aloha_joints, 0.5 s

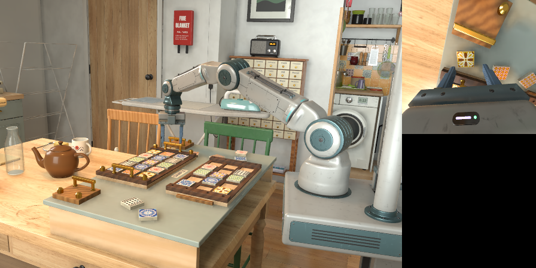R joints 25 61 -13 50 12 71 40, 651 -354 164, -1 0 -100, -97 -24 0, 64. Torso joints 516. Base. Camera 201 1093 556, 21 -95 -23, -97 -23 4
[0.445, 1.058, -0.234, 0.875, 0.216, 1.234, 0.691, 0.59, 0.516, 0.000, 0.000, 0.000]

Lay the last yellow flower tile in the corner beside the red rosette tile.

[0.456, 1.130, -0.245, 0.776, 0.233, 1.253, 0.768, 0.59, 0.516, 0.000, 0.000, 0.000]
